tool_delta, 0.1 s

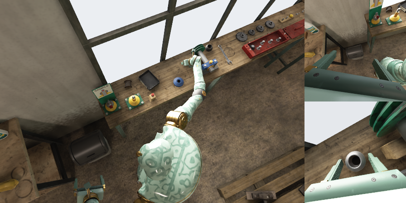R 356 1331 835, -11 87 47, 98 1 20, 76. L -281 996 -74, -34 74 57, 93 35 10, 110. Base. Camera 1355, 4 94 33, 100 -4 0

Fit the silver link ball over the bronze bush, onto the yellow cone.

R500500503 L500500500 B500500500
